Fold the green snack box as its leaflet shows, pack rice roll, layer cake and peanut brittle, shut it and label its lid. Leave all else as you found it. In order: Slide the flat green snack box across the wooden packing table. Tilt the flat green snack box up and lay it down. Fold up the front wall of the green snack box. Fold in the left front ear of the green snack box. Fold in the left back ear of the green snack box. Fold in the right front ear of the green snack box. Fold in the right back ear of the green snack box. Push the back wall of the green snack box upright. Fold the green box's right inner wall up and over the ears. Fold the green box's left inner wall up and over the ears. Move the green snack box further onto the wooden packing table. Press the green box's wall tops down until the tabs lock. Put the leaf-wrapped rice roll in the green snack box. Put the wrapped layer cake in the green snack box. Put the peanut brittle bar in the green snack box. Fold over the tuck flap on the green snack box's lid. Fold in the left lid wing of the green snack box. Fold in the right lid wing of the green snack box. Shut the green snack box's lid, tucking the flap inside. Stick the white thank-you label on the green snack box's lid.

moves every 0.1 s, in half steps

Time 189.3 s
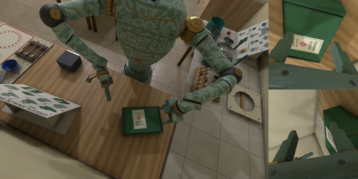C563 R487667312531528409491596527060e426596377 L559664292473596497506499400070e635618331

L582458478501500503500
L552474487
L518490496
hold
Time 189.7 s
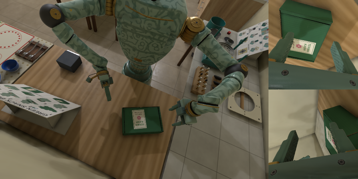C563 R487667312531528409491596527060e426596377 L568659289472596498506499400070e641616335

hold
hold
hold
hold
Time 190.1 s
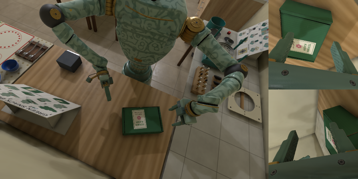C563 R487667312531528409491596527060e426596377 L568660289472596498506500400070e641616335

hold
hold
hold
hold
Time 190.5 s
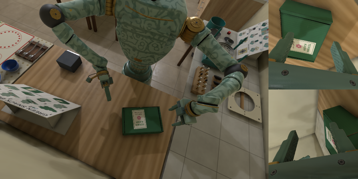C563 R487667312531528409491596527060e426596377 L568660289472596498506500400070e641616335

done
